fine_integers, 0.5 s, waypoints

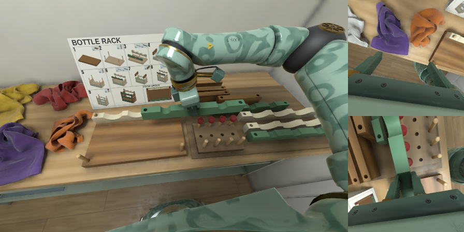R 432 -133 130, -2 -30 -95, -100 10 -1, 26. L 450 457 270, 0 0 -100, 0 -100 0, 110. Base. Camera 182 -15 445, 59 -12 -80, -20 -98 0
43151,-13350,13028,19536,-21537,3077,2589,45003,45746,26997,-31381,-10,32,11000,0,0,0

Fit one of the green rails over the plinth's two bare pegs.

36047,5596,12892,19763,-21426,2938,0,44989,45779,26968,-31387,-9,24,11000,-4,-1,0
